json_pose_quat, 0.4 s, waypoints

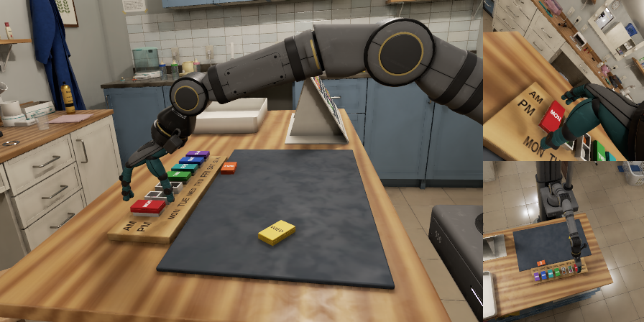R 705 -12 55, 1 -1 -100, 100 -9 1, 75, tips 13 -5 104, 20 84 106, 6 83 106. Base. Camera 418 549 332, 17 -92 -34, -99 -16 -6
{"arm": {"position": [0.705, -0.012, 0.055], "rotation": [0.005, 0.737, 0.676, -0.001], "gripper": 0.075, "thumb": [0.013, -0.005, 0.104], "index": [0.020, 0.084, 0.106], "middle": [0.006, 0.083, 0.106]}, "base": [0.000, 0.000, 0.000]}

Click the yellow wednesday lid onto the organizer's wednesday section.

{"arm": {"position": [0.647, -0.001, 0.069], "rotation": [0.003, 0.883, 0.470, -0.001], "gripper": 0.076, "middle": [0.006, 0.084, 0.106]}}
